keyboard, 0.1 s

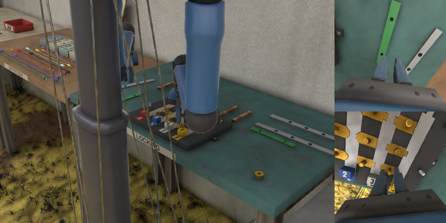R 60 713 1357, 1 100 1, 96 -1 -29, 21. L -177 690 1715, 0 100 0, -75 0 67, 21. Base. Camera 769, 0 44 90, 100 0 0

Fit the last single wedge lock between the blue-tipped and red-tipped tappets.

R> d11 r10 w1 e2 L> d20 f1 w4 z7
